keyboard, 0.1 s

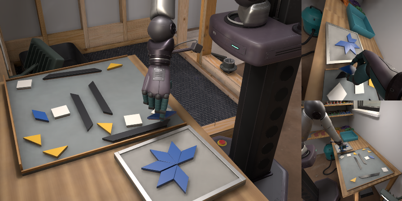R 33 581 785, 1 100 0, -12 0 -99, 18, tips 15 23 124, 15 69 125, 6 44 67, -10 41 60, -22 40 54. Base. Camera 650, 0 57 83, 100 0 0

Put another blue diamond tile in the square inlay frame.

> d11 s21 e1 x15
